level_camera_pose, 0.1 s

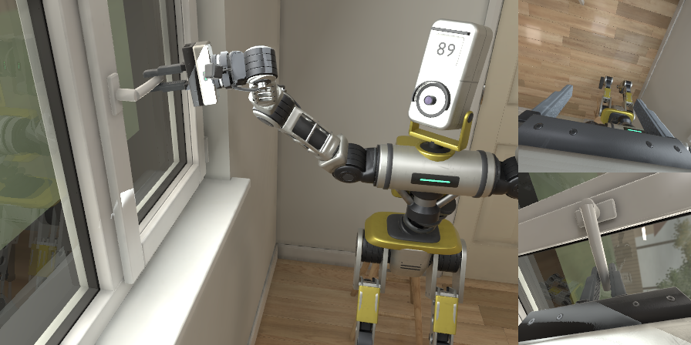R -204 244 869, -99 14 2, -14 -99 3, 17. L 626 362 769, 0 100 0, -98 0 19, 110. Camera 1691, 0 45 89, 100 0 0
R449561467401514502486401503017 L656591442500600500402500519110

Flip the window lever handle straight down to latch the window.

R446565467401513501487401507000
